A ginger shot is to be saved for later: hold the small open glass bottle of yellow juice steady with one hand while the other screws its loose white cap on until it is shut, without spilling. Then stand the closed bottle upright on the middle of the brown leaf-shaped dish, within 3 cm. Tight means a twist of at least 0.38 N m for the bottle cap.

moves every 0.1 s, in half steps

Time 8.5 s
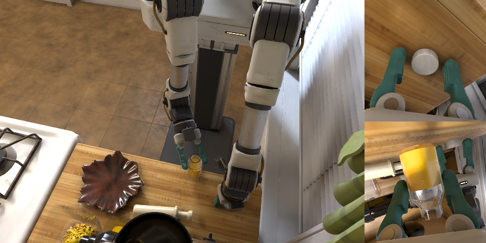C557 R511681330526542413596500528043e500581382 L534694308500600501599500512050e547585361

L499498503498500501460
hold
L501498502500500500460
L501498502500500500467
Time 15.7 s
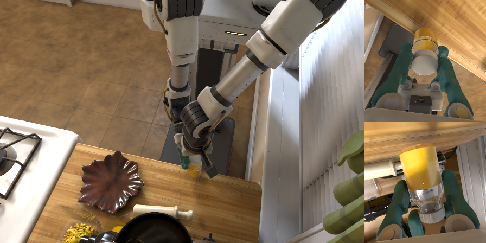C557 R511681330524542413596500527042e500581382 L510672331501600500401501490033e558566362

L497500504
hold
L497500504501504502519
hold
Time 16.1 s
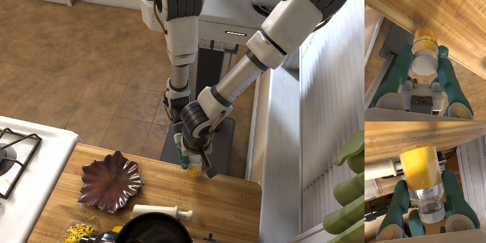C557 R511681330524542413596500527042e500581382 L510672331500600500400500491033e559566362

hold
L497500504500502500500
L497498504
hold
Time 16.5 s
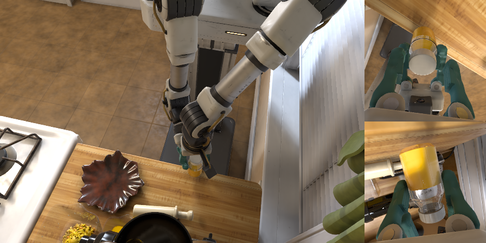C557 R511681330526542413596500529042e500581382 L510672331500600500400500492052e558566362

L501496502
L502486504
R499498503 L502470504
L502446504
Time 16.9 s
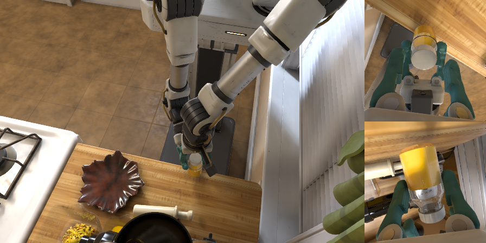C557 R511681330526542413596500529042e500581382 L510668331500600500400500492052e559564363

R497498504 L504426507
R492492502 L511420512e513442529
R480486502 L516424516
R463476499500504500500 L516442516
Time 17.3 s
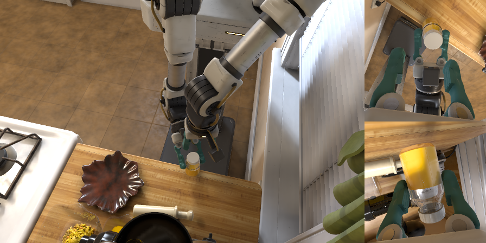C557 R508679330526542413596500529042e499580382 L513652333500600499400500492052e563553368

R445470495500508500500 L515462515
R428468493500516500500 L509484509
R419474494500524500500 L503494505
R405482492500532500500 L499498503
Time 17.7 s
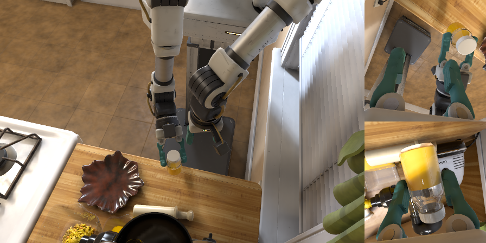C557 R493674329514543411599500516042e494574381 L514649334500600500400500492052e565549371

R393490492498534501500
R386496491498536501500
R384498492500538500500
R387498493500536500500
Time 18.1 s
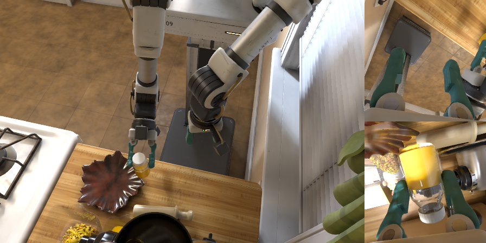C557 R470674326491542410600500490042e486574380 L514649334500600500400500492052e565549371

R395498495500532500500
R411500496500524500500
R432504496500516500500
R453518498
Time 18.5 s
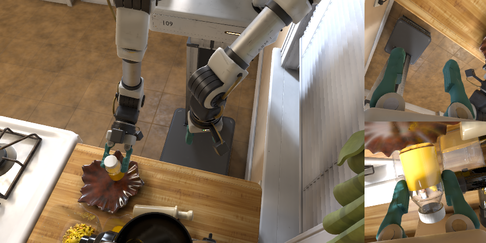C557 R453675325477542412597500475042e479575380 L514649334500600500400500492052e565549371

R470530500
R487532500
R496530502
R502524504
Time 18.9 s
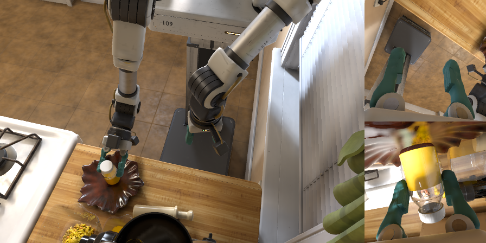C557 R450682325477542412597500475042e476582379 L514649334500600500400500492052e565549371

R502516504
R502506504
R502502504
hold
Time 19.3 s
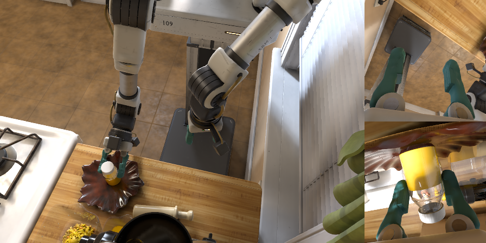C557 R450683325477542412597500475042e476584379 L514649335500600500400500492052e565549371

hold
R501500502500500500526
hold
hold
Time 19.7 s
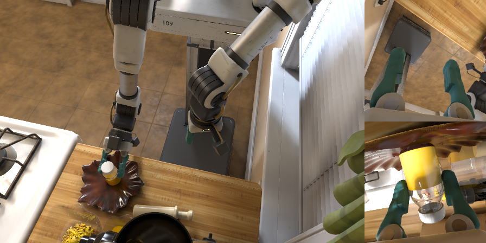C557 R450683325477542412597501475046e476584379 L514649335500600500400500492052e565549371

hold
hold
hold
R502496508
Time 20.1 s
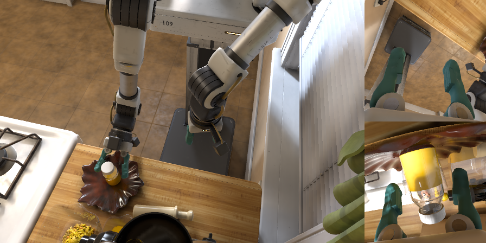C557 R450684325477542412597500475068e476585379 L514649334500600500400500492052e565549371

R504492516
R509488529
R513484545e512486501
R515480558e514482501
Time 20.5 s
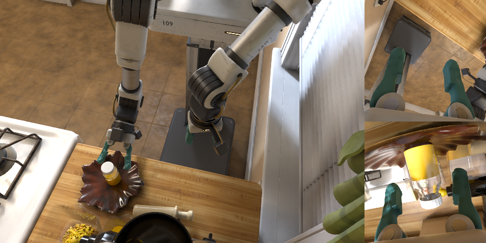C557 R452681332477543412597500475068e477582379 L514649334500600500400500492052e565549371

R515474562
R517470566
R517468566
R514472556
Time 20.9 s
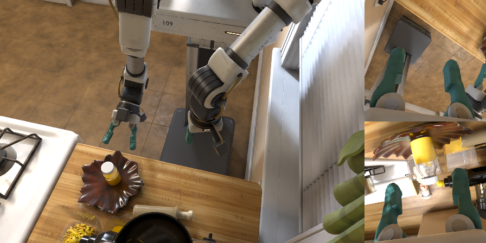C557 R455675345477543412597500475068e479577380 L514649335500600500400500492052e565549371

R508480541
R505490522
R503496510
hold
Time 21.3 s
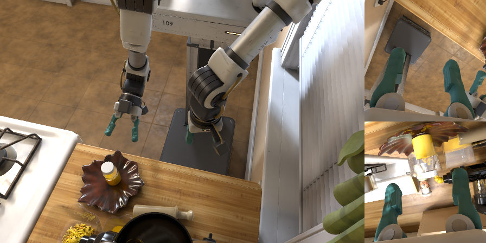C557 R456673349477542412597500475068e480575380 L514649334500600500400500492052e565549371

hold
hold
hold
hold
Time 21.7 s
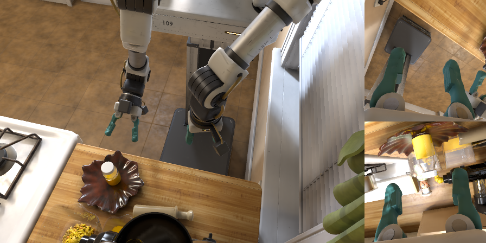C557 R456673349477542412597500475068e480575380 L514649334500600500400500492052e565549371

hold
hold
hold
hold
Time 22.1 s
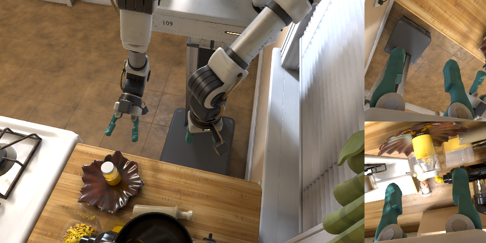C557 R456673349477542412597500475068e480575380 L514649334500600500400500492052e565549371

done
